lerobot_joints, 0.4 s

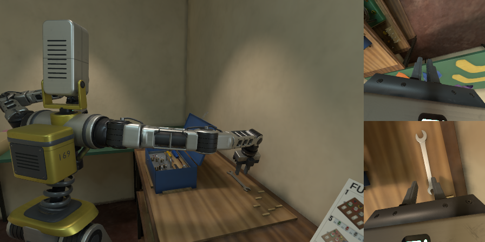R joints 76 79 -84 46 -68 75 -67, 415 -646 90, 29 17 -94, 50 -86 -1, 35. L joints 114 66 -90 129 -81 94 -117, 363 240 254, 25 0 -97, 0 100 0, 13. Torso joints 405. Base. Camera -571 -626 549, 94 27 -22, 28 -96 2
{"right_j1.pos": 76.3, "right_j2.pos": 78.5, "right_j3.pos": -84.1, "right_j4.pos": 45.8, "right_j5.pos": -68.4, "right_j6.pos": 74.7, "right_j7.pos": -66.8, "right_grip.pos": 32, "left_j1.pos": 114.2, "left_j2.pos": 66.4, "left_j3.pos": -89.8, "left_j4.pos": 129.4, "left_j5.pos": -81.5, "left_j6.pos": 94.5, "left_j7.pos": -116.8, "left_grip.pos": 12, "t1.pos": 404.6, "forward.pos": 0.0, "left.pos": 0.0, "turn_left.pos": 0.0}

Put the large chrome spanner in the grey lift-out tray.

{"right_j1.pos": 73.4, "right_j2.pos": 71.2, "right_j3.pos": -83.1, "right_j4.pos": 33.9, "right_j5.pos": -64.4, "right_j6.pos": 73.3, "right_j7.pos": -73.1, "right_grip.pos": 32, "left_j1.pos": 114.2, "left_j2.pos": 66.4, "left_j3.pos": -89.8, "left_j4.pos": 129.4, "left_j5.pos": -81.5, "left_j6.pos": 94.5, "left_j7.pos": -116.8, "left_grip.pos": 12, "t1.pos": 404.6, "forward.pos": -0.1, "left.pos": 0.0, "turn_left.pos": 0.0}
